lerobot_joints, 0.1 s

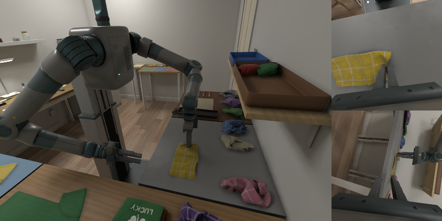R joints -53 24 -16 115 -139 -21 -125, 250 -216 774, 93 25 -26, 25 7 96, 30. L joints 66 11 -103 95 -116 72 -90, 488 -48 773, 1 -6 -100, 0 100 -6, 8. Torso joints 792. Camera 591 -769 1377, -27 85 -46, 96 28 -5
{"right_j1.pos": -53.4, "right_j2.pos": 24.2, "right_j3.pos": -16.2, "right_j4.pos": 115.4, "right_j5.pos": -138.9, "right_j6.pos": -20.7, "right_j7.pos": -125.0, "right_grip.pos": 23, "left_j1.pos": 66.2, "left_j2.pos": 11.2, "left_j3.pos": -103.1, "left_j4.pos": 95.3, "left_j5.pos": -116.1, "left_j6.pos": 72.2, "left_j7.pos": -90.0, "left_grip.pos": 6, "t1.pos": 792.4}

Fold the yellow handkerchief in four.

{"right_j1.pos": -53.5, "right_j2.pos": 24.2, "right_j3.pos": -16.2, "right_j4.pos": 115.4, "right_j5.pos": -138.8, "right_j6.pos": -20.7, "right_j7.pos": -125.0, "right_grip.pos": 23, "left_j1.pos": 66.0, "left_j2.pos": 11.0, "left_j3.pos": -103.2, "left_j4.pos": 94.9, "left_j5.pos": -116.3, "left_j6.pos": 72.0, "left_j7.pos": -90.1, "left_grip.pos": 4, "t1.pos": 792.2}
